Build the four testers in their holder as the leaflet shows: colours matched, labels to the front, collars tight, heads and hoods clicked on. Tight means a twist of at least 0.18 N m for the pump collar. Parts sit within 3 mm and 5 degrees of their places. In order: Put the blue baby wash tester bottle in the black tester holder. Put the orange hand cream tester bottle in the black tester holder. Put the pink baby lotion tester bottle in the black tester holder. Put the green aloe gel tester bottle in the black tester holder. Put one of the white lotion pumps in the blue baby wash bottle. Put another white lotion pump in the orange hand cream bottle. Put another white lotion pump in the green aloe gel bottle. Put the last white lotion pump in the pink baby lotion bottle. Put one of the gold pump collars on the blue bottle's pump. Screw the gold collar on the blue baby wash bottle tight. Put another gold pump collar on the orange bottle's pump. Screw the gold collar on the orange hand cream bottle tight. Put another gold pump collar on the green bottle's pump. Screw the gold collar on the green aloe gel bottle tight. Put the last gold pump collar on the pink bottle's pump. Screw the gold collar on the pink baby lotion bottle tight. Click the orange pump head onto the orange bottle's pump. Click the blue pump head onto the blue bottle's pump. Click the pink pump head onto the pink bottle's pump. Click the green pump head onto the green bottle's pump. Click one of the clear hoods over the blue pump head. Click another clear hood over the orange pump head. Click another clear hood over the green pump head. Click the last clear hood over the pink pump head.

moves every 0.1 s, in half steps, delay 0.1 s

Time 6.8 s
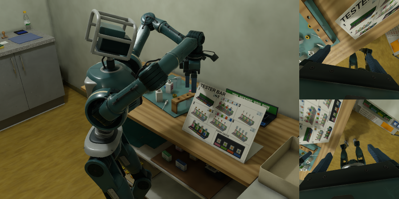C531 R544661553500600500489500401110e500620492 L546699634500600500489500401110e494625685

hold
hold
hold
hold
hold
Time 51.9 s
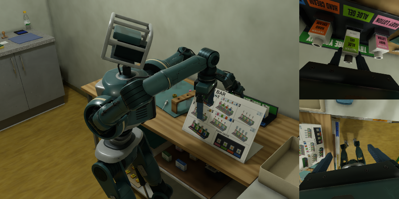C531 R549661501500600500453500411110e487620460 L632747675546576546430499572041e542673671

L500528500
L500520500
L500512500
L500506500
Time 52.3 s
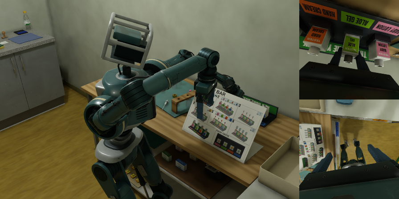C531 R549661501500600500453500411110e487620460 L632753674546576546430498572041e543677670

hold
hold
hold
L500500500500500500511
hold
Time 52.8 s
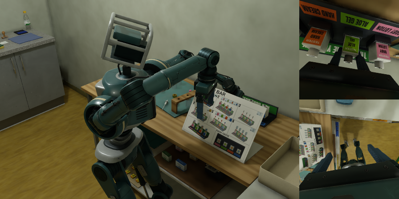C531 R549661501500600500453500411110e487620460 L632754674546576546430498572041e543677670

hold
hold
hold
hold
L500476500
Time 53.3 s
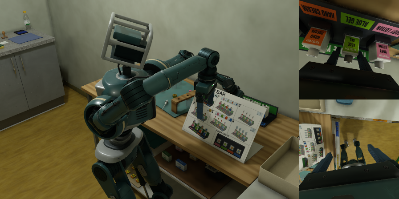C531 R549661501500600500453500411110e487620460 L632754675546576546430498572052e543677670

L498450500500500500474
L486430505498500500500
L465426509496496502500
L428436520496474504500e465424511
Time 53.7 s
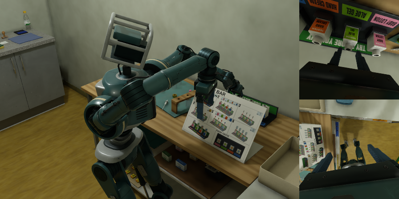C531 R549661501500600500453500411110e487620460 L629742675546576546430499572038e541670671

L393450532496448506500
L381470535494428506500
L379486535494416504500
L385500531494412504500
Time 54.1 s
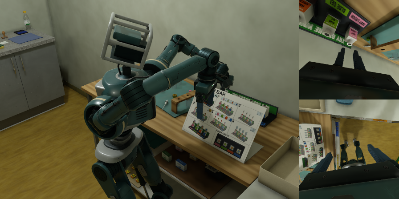C531 R549661501500600500453500411110e487620460 L607733682523579557407499538026e533655673

L392504528492412501500
L396506522492412499500
L402508518494412500500
L406508517494412500500
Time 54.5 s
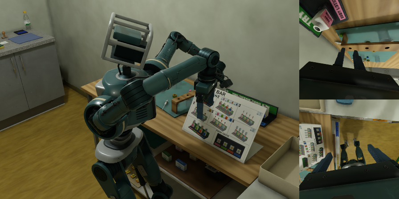C531 R549661501500600500453500411110e487620460 L584733688485582555404500474026e530650673

L409508515494412498500
L413506513496412498500
L415506511496414496500
L417508512496414496500
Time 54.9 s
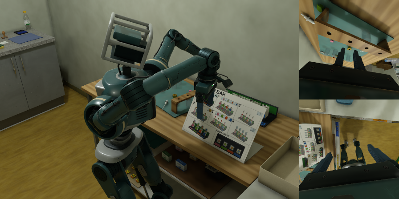C531 R549661501500600500453500411110e487620460 L565735691457584532440501420026e526647674

L419508512496414494500
L419508510498412494500
L421510510500414494500
L421516512500416494500
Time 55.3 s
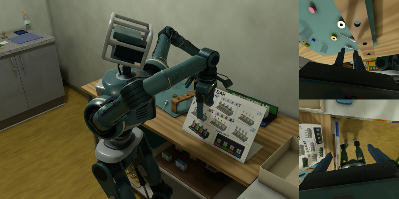C531 R549661501500600500453500411110e487620460 L546737694451587500502501400026e519642674

L421520514500416494500
L421530516502414494500
L422540518504416496500
L432554517504422496500e455526513
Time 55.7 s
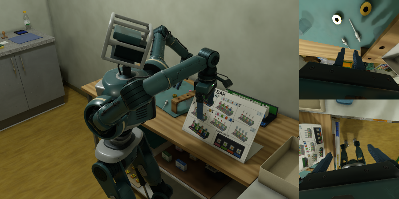C531 R549661501500600500453500411110e487620460 L529742698464590473562501422026e509641675

L447564514504432498500e447544516
L467562507502450498500e453552516
L486550503502468500500e469544512
L496528500502484500500
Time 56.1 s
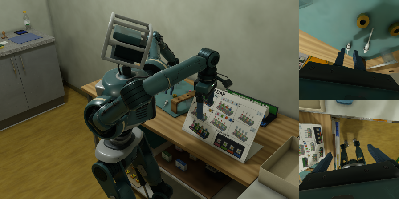C531 R549661501500600500453500411110e487620460 L519755700481591463591501458026e499650679

hold
hold
hold
hold
L494518494502498500500e488510501
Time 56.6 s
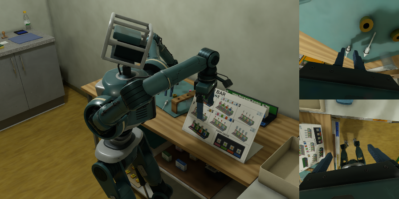C531 R549661501500600500453500411110e487620460 L519757700483591463592502462026e497653679

L491536485504496500500e480520502
L493536483e486520503
L495528488
L499520492
